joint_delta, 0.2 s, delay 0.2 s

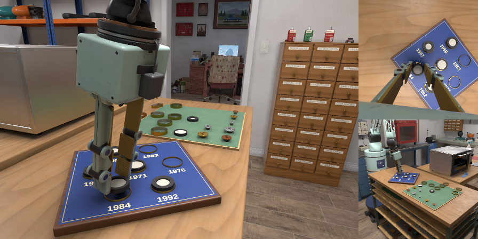R joints 9 41 130 52 15 -142, 609 -23 924, 3 21 -98, 99 -15 0, 45. Torso joints 219. Base. Camera 291 -255 1155, 90 29 -31, 32 -95 2

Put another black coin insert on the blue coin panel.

R500512500536493463493
